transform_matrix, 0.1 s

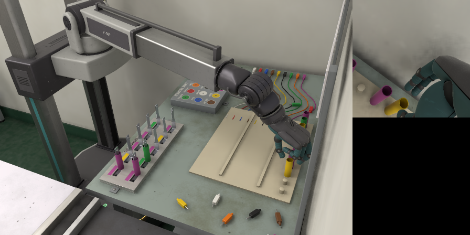R 913 -249 881, -1 0 -100, 100 -1 -1, 32, tips 15 24 122, 23 71 123, 7 72 123, -9 31 78, -18 32 70. Base. Camera 981 -986 1517, -41 71 -57, 89 45 -7
matrix: 0.007 1.000 -0.007 0.913 1.000 -0.007 -0.003 -0.249 -0.003 -0.007 -1.000 0.881; gripper: 0.032; thumb: 0.015 0.024 0.122; index: 0.023 0.071 0.123; middle: 0.007 0.072 0.123; ring: -0.009 0.031 0.078; little: -0.018 0.032 0.070
base: 0.000 0.000 0.000

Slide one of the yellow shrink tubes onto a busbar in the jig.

matrix: 0.015 1.000 0.001 0.913 1.000 -0.015 -0.007 -0.250 -0.007 0.001 -1.000 0.861; index: 0.023 0.070 0.123; middle: 0.007 0.071 0.123
